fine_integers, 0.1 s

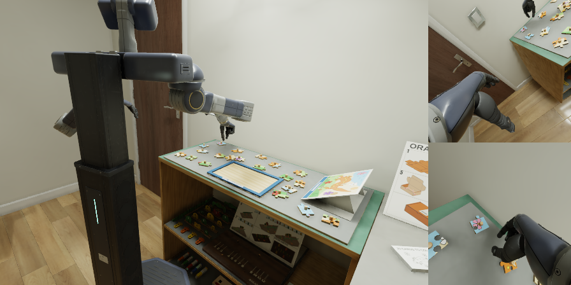R 678 -129 80, 2 -1 -100, 99 -14 2, 12, tips 15 28 124, 15 66 125, 6 44 74, -10 41 66, -21 39 59. L 402 410 193, 3 -2 -100, -91 42 -4, 96, tips 15 12 123, 21 -106 124, 4 -106 125, -13 -107 122, -28 -104 102. Base. Camera -618 -635 518, 86 39 -32, 42 -91 4
67836,-12916,7974,23528,20516,203,1196,1506,2784,12426,1488,6580,12504,647,4381,7408,-972,4061,6575,-2118,3919,5919,40160,40971,19276,-16795,26333,-502,9600,1504,1202,12308,2110,-10567,12423,399,-10621,12530,-1255,-10689,12155,-2815,-10437,10222,0,0,0

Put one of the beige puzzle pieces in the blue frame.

71548,-9714,7785,22278,21820,330,1177,1500,2771,12428,1453,6616,12502,641,4371,7407,-977,3990,6643,-2099,3919,5923,40144,40957,19297,-16792,26338,-510,9600,1502,1200,12308,2110,-10567,12423,399,-10621,12530,-1255,-10690,12154,-2815,-10437,10222,-6,-1,0
